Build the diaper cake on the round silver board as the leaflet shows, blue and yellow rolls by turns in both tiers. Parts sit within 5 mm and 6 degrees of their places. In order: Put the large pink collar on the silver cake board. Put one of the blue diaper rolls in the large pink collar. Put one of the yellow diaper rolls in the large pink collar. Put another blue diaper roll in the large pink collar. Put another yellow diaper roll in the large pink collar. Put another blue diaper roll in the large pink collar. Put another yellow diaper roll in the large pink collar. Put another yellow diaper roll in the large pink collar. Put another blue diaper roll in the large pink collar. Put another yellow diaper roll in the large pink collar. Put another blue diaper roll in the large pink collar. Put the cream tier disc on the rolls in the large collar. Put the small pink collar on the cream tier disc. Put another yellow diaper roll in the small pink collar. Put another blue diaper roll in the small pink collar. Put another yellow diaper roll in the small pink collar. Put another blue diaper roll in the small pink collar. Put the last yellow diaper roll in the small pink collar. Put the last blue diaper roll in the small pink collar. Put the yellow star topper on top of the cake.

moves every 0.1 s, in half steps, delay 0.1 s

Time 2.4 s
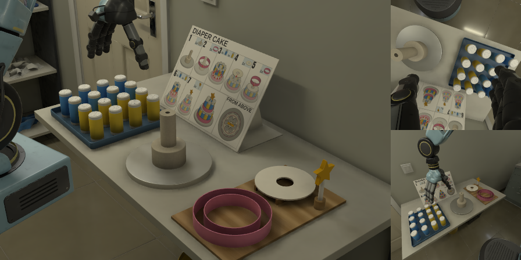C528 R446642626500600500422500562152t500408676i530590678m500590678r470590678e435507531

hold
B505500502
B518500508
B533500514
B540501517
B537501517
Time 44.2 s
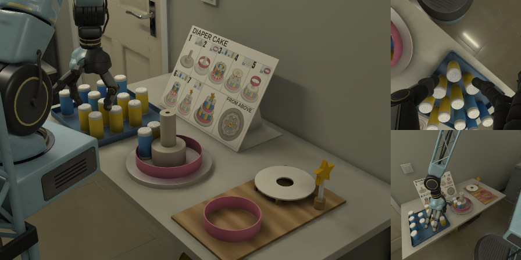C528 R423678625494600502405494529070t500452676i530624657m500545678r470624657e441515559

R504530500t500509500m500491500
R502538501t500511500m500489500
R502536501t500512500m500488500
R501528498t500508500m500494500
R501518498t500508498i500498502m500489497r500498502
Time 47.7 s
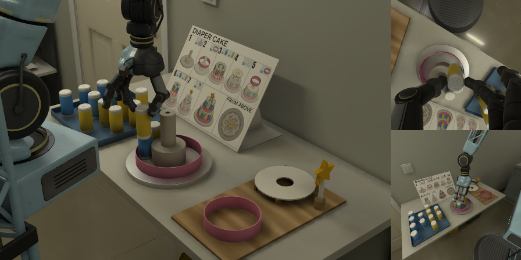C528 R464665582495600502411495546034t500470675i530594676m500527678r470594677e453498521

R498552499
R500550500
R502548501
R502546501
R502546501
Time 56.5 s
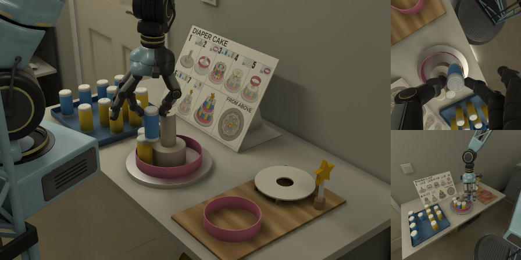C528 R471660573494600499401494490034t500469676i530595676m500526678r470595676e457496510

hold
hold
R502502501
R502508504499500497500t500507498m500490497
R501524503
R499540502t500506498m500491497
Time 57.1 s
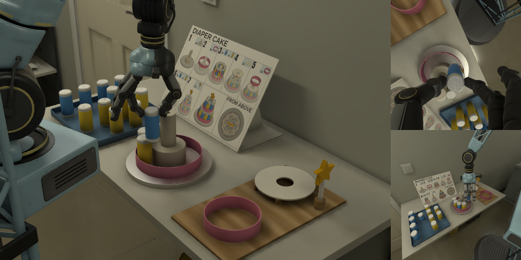C528 R471660574495600499401495490033t500469676i530595676m500526678r470595676e457497511

R500550500
R500552500t500506499
R498550499
R497548501t500508498m500489497
R499546502
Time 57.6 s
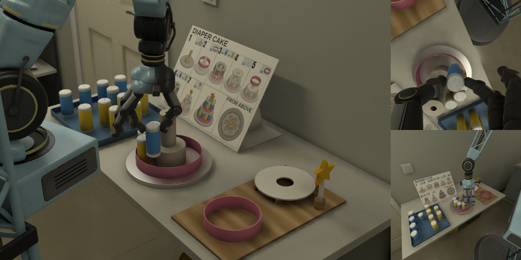C528 R471673574495600499401495490034t500469676i530595676m500526677r470595676e465503520

R500546500
R500538500t500507498m500490497
R500528500
R498516499
hold
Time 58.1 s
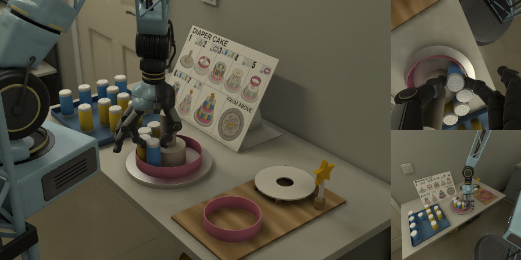C528 R471685574495600499401495490034t500469676i530595676m500526678r470595676e470510530

hold
hold
Rt500503499m500495499
R500502500t500499500m500499500
Rm500501500
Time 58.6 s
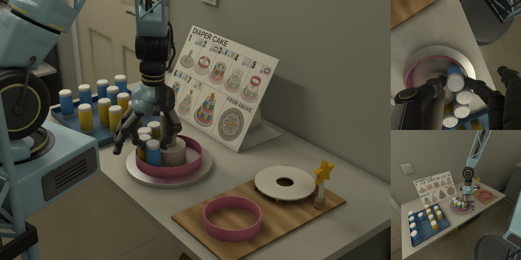C528 R471686574495600499401495490035t500469676i530595676m500527678r470595676e469510531

hold
Rt500499500m500501500
hold
R500496500t500495500i500502499m500505500r500502499
R500490500t500490500i500514492m500510500r500515492
R501478498t500488500i500520489m500513500r500520489
R500464500t500488500i500518489m500512500r500520488
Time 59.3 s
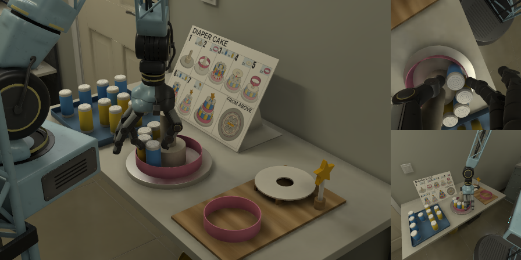C528 R471685574495600499401495490046t500463676i530598674m500533678r470599674e469510530

R499446502t500492500i500513491m500508500r500515489
R498432503t500496500i500511492r500510492e464462452
R494420510i500508494r500506494e454458448
R487416520i500505496r500504497e453462450
R481420535500504500500e457470464
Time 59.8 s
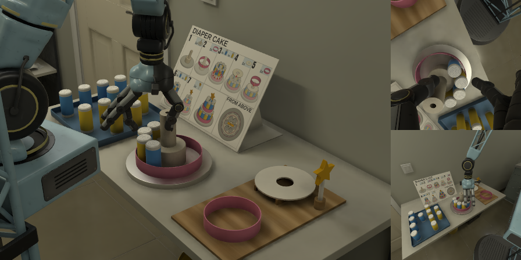C528 R470666576496600499401496490069t500453676i530623658m500545678r470623659e458498516

R472428553499506502500i500501499e460480485
R462448573499508502500e473492509
R455468585499510502500
R452492590499510502500
R452510590502508501500
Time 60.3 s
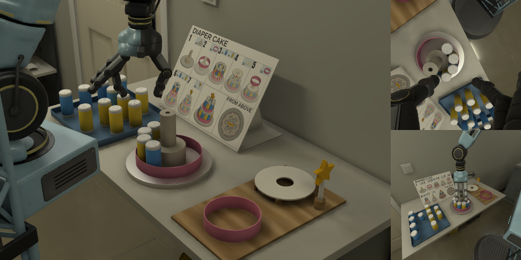C528 R460652593495600499400495497069t500453676i530624657m500545678r470625657e452497520

R451526587502508501500
R452538586502510501500
R454548582502510501500
R456554579503508499500
R459558574503508499500
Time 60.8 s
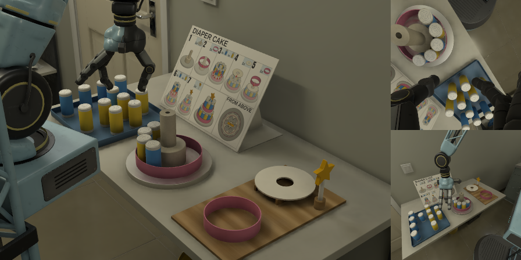C528 R449660615494600499400494505069t500453676i530624657m500545678r470625657e454506537

R461558567503508499500
R469554558503508499500
R473546547503506499500
R479534534502504501500
R487524525
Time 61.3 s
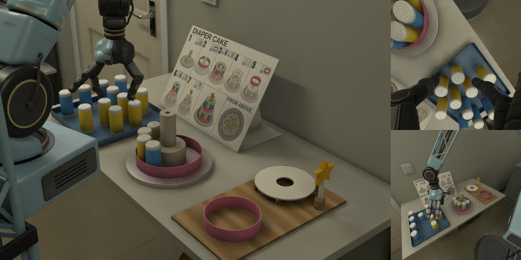C528 R439674632494600500401494513069t500453676i530624657m500545678r470625657e453518557

R494512513503502499500
R498504503
hold
hold
R502516501t500502500m500498500
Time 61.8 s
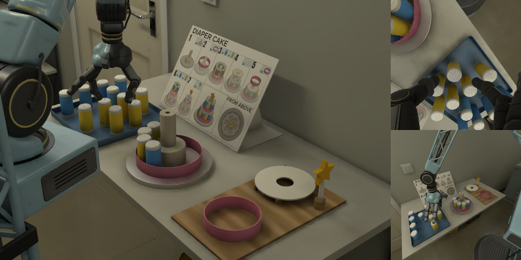C528 R437678635494600501401494514069t500453676i530624657m500545678r470625657e452521561

R502532501t500505500m500495500
R503540499t500509500m500491500
R503536499t500511500m500489500
R501528498t500512500m500489500
R500518500t500504500m500498500
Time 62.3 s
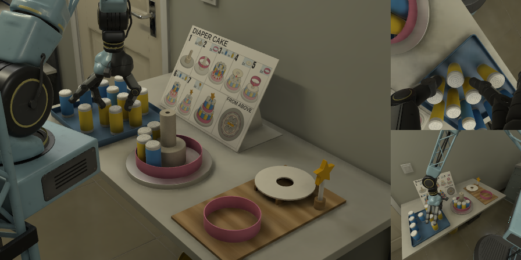C528 R438686636494600501401494514051t500461676i530624657m500535678r470625657e453526566

R500508500t500507498i500498502m500489497r500498502
R500502500t500501500i500500499m500498500r500500499
Rt500504500m500496500
R501498498t500506499i500499500m500492498r500499500
R499480497t500516496i500496503m500476492r500499501
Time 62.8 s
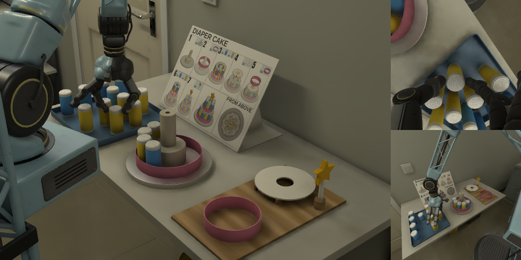C528 R438688636494600501401494514040t500467676i530623658m500530678r470622660e453527567

R501460491500498500500t500524492i500495504m500464485r500496503
R506450471500492500500t500521492i500493505m500469487r500494504
R513450449500484500500t500520493i500492506m500472489r500493505
R517452431499476502500t500516495i500493505m500478492r500496503
R518456417499474502500t500513497i500493505m500481494
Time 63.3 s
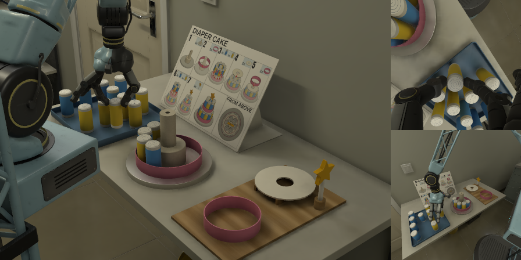C528 R439677628494600501400494505031t500471675i530615664m500525676r470608670e455517554

R520458411499474502500t500512497i500493505m500483495r500501499
R521458409499472502500t500511497i500493504m500484495
R525458410497472501500t500510498i500493504m500486496
R527460411497472501500t500508498i500493504m500487496r500497502
R529460415499474502500m500488497r500495503
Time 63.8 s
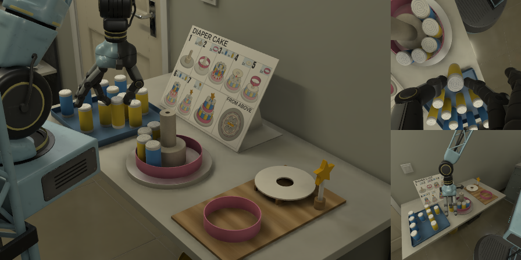C528 R444667606494600500402494481032t500470675i530605670m500526677r470608670e457506536

R532462418499474502500t500507498i500495503m500490497
R538464423497474501500t500506498i500495503m500491497r500498501e483466428
R545468427497476501500i500495503m500492498r500498501e480470434
R554472435499476502500i500495503e492478436
R567478440499474502500m500490497r500498501
